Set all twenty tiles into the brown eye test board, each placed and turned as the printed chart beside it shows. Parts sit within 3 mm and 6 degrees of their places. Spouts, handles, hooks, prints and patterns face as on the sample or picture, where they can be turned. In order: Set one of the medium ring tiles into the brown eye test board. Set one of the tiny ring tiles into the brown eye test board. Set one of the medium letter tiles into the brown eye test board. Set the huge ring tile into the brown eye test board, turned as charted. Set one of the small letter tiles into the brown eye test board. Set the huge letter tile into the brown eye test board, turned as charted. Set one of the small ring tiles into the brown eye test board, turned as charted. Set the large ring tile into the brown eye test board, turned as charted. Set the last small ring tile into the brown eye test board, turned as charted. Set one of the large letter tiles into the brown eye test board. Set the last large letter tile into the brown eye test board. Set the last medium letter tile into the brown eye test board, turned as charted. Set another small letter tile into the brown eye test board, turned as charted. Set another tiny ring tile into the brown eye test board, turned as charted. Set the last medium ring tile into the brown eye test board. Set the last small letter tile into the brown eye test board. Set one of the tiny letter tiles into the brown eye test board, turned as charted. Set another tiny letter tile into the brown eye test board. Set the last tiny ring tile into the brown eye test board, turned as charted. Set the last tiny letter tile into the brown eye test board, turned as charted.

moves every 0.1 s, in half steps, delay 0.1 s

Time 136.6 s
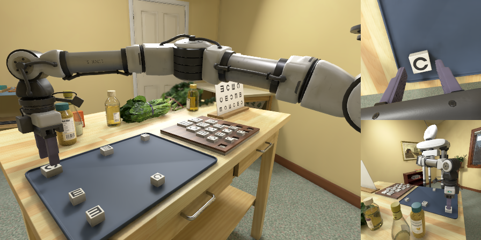C516 R419562363500600500581501441051e508499376

hold
R500514500
R500530500
R500536500
R498528500
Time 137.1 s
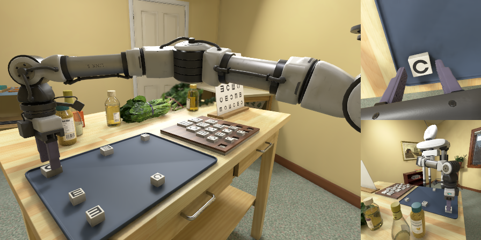C516 R419566363500600501581501441051e508502376

R500516500
hold
hold
R500500500500498500460
R500500500500498500460
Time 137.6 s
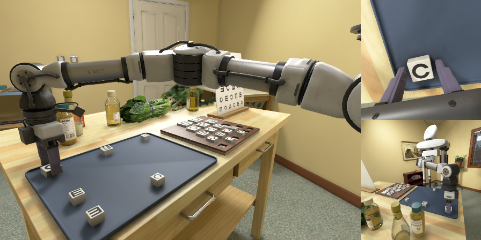C516 R419568363500600500581501441051e508503376

R500500500500500500460
hold
R500500500500500500460
R500500500500500500490
